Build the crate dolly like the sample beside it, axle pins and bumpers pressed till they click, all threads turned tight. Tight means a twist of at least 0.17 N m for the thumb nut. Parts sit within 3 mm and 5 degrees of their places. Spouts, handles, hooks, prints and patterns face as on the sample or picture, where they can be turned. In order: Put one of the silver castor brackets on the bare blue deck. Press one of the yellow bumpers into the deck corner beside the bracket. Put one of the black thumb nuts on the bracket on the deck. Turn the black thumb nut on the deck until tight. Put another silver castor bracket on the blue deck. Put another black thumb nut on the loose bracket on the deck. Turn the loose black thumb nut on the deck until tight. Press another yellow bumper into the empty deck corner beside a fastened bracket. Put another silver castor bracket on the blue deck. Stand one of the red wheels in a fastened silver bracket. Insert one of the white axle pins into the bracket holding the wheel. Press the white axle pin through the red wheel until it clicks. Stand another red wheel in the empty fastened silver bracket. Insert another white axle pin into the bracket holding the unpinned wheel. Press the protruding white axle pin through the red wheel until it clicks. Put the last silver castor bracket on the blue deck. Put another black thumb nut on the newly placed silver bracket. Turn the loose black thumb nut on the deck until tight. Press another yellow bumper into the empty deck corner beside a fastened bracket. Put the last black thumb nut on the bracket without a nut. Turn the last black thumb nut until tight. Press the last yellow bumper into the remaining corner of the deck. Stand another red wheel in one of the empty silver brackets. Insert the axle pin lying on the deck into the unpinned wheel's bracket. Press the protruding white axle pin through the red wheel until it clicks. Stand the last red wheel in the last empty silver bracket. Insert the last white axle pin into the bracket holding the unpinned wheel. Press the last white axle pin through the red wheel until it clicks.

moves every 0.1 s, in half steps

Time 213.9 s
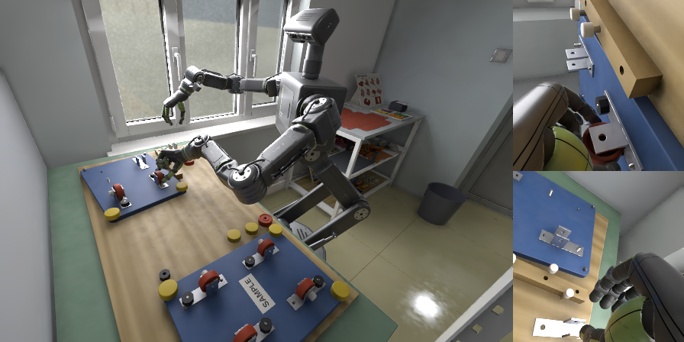C531 R415596505500600500412500453027t515526625i521567625m504568625r487568622l472570609e478566579 L419627436445564447570500428029t516483624i515424625m506455563r490457556l478458551e503590381

Lt500505500i500496500
Lt500506500i500494500m500501505r500500503l501502503
Lt499504500i500496500m500502507r500501503l501503504
Lm500501508r500502507l500501503
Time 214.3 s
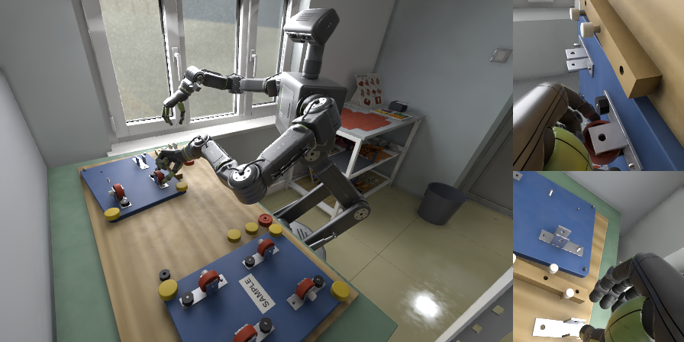C531 R415597505500600500412500453027t515526625i521567625m504568625r487568622l472570609e478566579 L419627437445564447570500428037t515489624i515418625m506457568r490458559l478460554e503590381

Lm500500506r500501504l500500502
Lt500499500m500499504l500500502
Lt500499500r500500502
Lm500500501l500500502
Lm500500501r500500502
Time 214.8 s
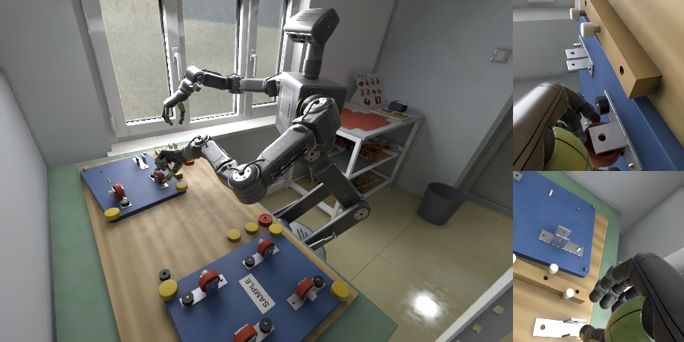C531 R415596505500600500412500453027t515526625i521567625m504568625r487568622l472570609e478566579 L419627437445564447570500428037t515489624i515418625m506456573r490459563l478460556e503590381

Lr500500502l500500502
Rt500496500i500505501m500496498r500499500
Rt500485502i498518503m501484486r501488493l501494499
Rt500472501i496529501m501477469r502475476l505478489 Ll501500501
Rt500468498i495530497m502482457r503474455l507470470 Ll501501501
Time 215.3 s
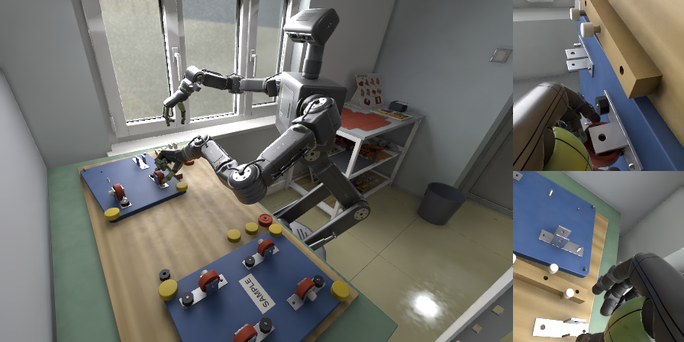C531 R415596505500600500412500453043t515511627i519586628m505551609r488553612l474561606e478566579 L419627437445564447570500428037t515489624i515418625m506456574r490459565l478460559e503590381

Rt500477496i496519495m501493467r502485457l505478461
Ri498509497r501497475l501491467
Rm500501494r500503491l500500481 Lr500500501
Rr500501496
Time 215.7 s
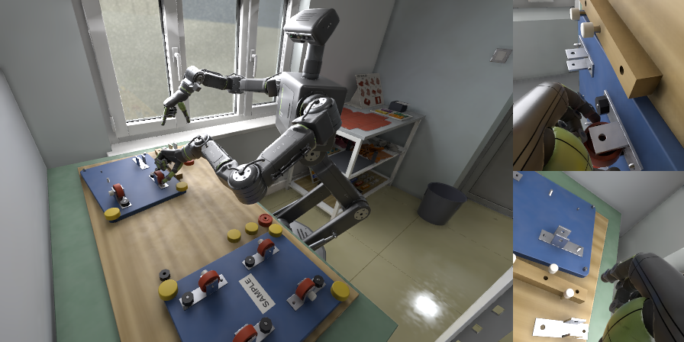C531 R415596505500600500412500453071t515488623i515603625m506544576r490539570l479538563e478566579 L419627436445564447570500428037t515489624i515418625m506456574r490459566l479461559e503590381

Rr500501496l500501496
Rr500500498
hold
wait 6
R503498498501498502500t500502501i499499501 L503496501
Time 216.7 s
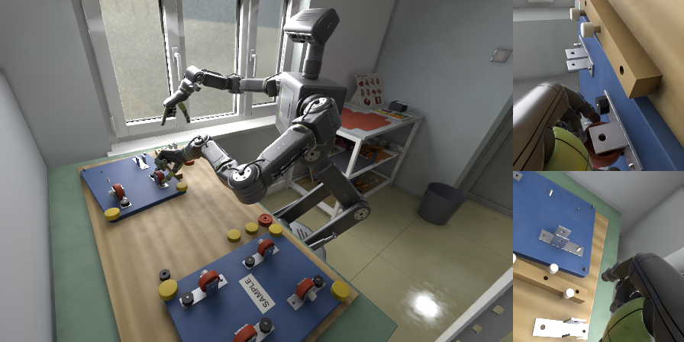C531 R415596505500600500412499453072t515488623i515604624m506544574r490540566l478539559e478566579 L419627436445564447570500428037t515489624i515418625m506456574r490459566l479461560e503590381

R504502491505498504500t500517501i499488501 L505488504
R505508481510498505500i500489501 L509478506
R509512469516498511500t500512500i500487500 L513468506e492482498
R510516459521496515500t501506500i501488500 L517460504502498499500
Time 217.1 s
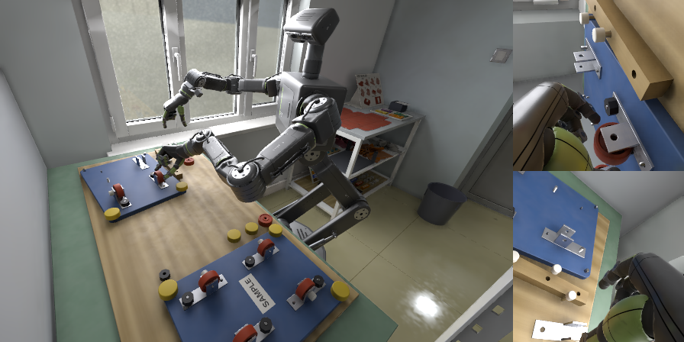C531 R416599500493599509413498451047t515505627i515589625m506544574r490540566l478539559e476566576 L420622438445564447570500428037t515489624i515418625m506456574r490459566l479461560e502588380

R512520450525496518500t501502498i500488500 L523454495505496497500
R514524442529496520500t500501498i500487500 L530454484509492495500
R515526439532494522500t500510500i500488500 L536458466513488494500
R515526439532494522500t500512500i500493500 L541464449518486491500
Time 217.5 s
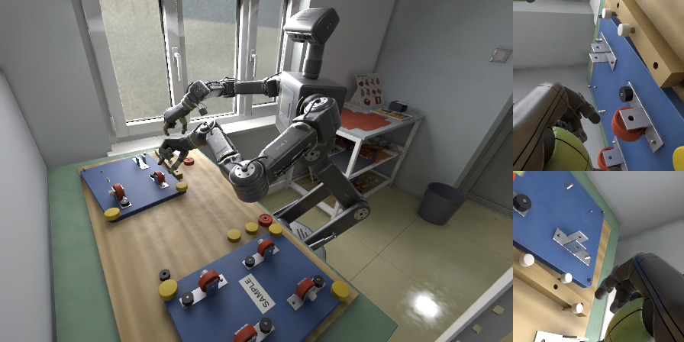C531 R417604491480594527415497448037t515508624i515575625m506544574r490540566l478539559e469568564 L426614435450569448573502432037t515489624i515418625m506456574r490459566l479461560e503584376

R514528442530494522500t500511500i500495500e475504424 L546470430522484489500
R514528442530496522500t500510500i500497500e478502422 L548474421523480488500
R514528442532496522500t500502499i500495499r500500499 L548476417525480487500
R514528442532494522500t501516497i502481495m500500498r500500498l501500498 L548476417525480487500
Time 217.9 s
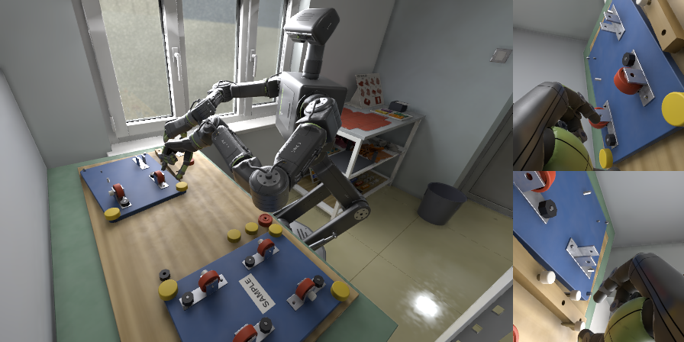C531 R420610477462579549418495443020t515521624i515568625m506544574r490540566l478539559e465569546 L438608416465583457583506445037t515489624i515418625m506456574r490459566l479461560e516580363

R512530443530494522500t500504499i500496499m500499500r499500500l501500500 L549476416525478487500
R512530446529494520500t501516497i502487497m500500498r500500498l500500499 L550476418525478487500e578456447
R511526453528496518500t499496502i498510503m500500501r500500501l500500501 L549476419525480487500
R509522461524496516500 L549476419525480487500
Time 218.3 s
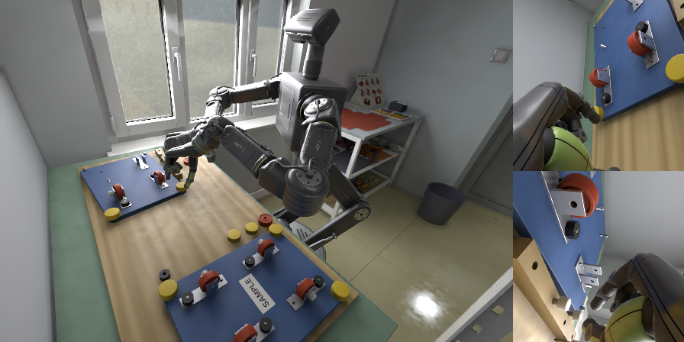C531 R421616466450560562420496440008t515530624i516562624m506544573r490540565l479539559e464572528 L449604398479593469592507460037t515489624i515418625m506456574r490459566l479461560e533571352

R508516471517496513500t499492502i498511502 L550476418527480486500
R506510480511498510500 L549476416525480487500
R504504491505498504500 L549478419525480487500
L547478420525480487500
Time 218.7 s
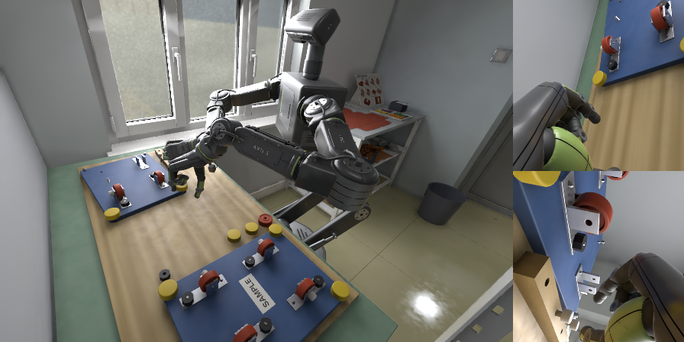C531 R422618462446553566422496438017t515525625i515569625m506544574r490540566l479539559e466574520 L460600380492599486597504476037t515489624i515418625m506456574r490459566l479461560e552560346

R500500504500500500500 L543480429522482489500
L536482440520484490500
L528488454514488492500
L521490466510492494500
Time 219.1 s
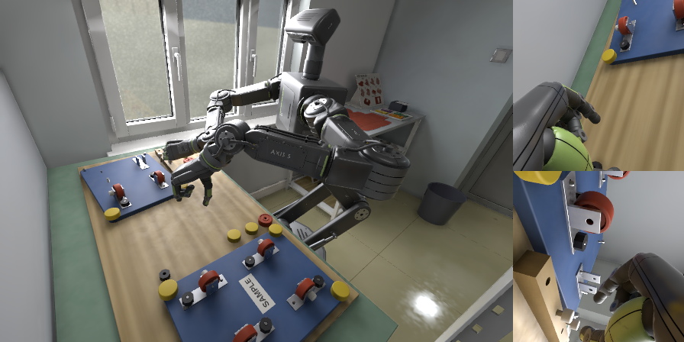C531 R422618462446552566422496438017t515525625i515569625m506544574r490540566l479539559e466574520 L467597368500600499599500487037t515489624i515418625m506456574r490459566l479461560e564553346

L513494483
hold
hold
hold
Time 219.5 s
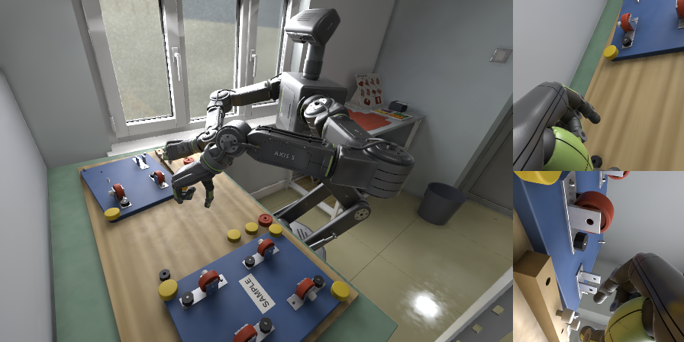C531 R422618462446553566422496438017t515525625i515569625m506544574r490540566l479539559e466574520 L468597366501600500599499488037t515489624i515418625m506456574r490459566l479461560e566552346

hold
hold
R502496503 L501496506
hold
L500498504
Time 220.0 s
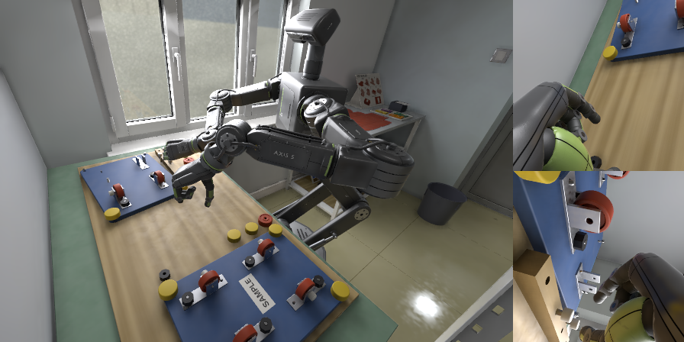C531 R422618462446553566422496438017t515525625i515569625m506544574r490540566l479539559e466574520 L468597367501600500599499488037t515489624i515418625m506456574r490459566l479461560e566552346

hold
hold
R497504507499500498500e498492501
R493510511500500496500e499496506
R489516516
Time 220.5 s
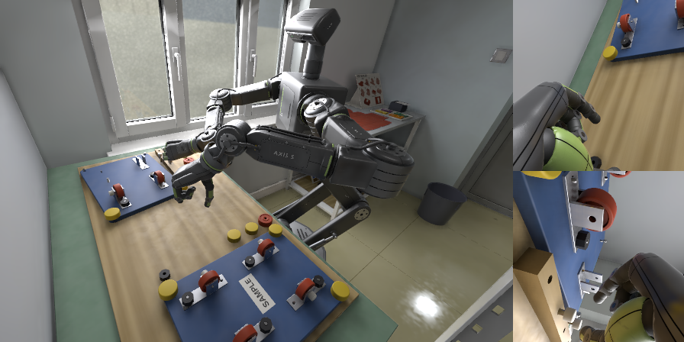C531 R421619463447553566421497438017t515525625i515569625m506544574r490540566l479539559e465573521 L468597367501600500599499488037t515489624i515418625m506456574r490459566l479461560e565552346

R487524517500498496500
R487524517
R491522515
R494516513
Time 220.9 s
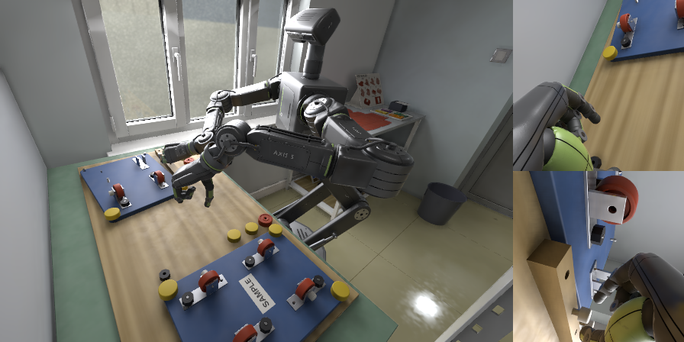C531 R418625466447555565422499437017t515525625i515569625m506544574r490540566l479539559e466575524 L468597367501600500599499488037t515489624i515418625m506456574r490459566l479461560e565552346

R496512509
hold
hold
Rt500507500i500495500
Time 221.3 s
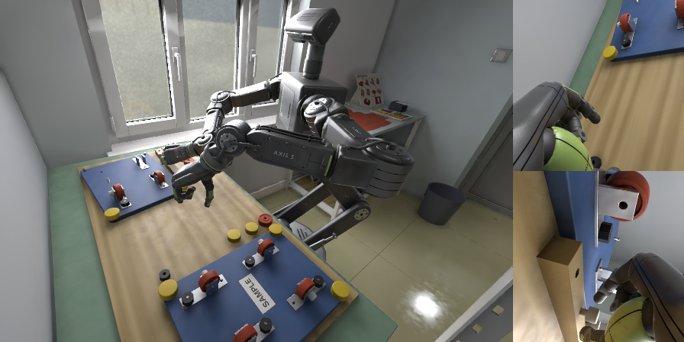C531 R417627467447554565422499437017t515525625i515569625m506544574r490540566l479539559e466576524 L468597367501600500599499488037t515489624i515418625m506456574r490459566l479461560e565552346

hold
R502498503t500506500i500495500
Rt500505500i500495500
Rt500505500i500495500
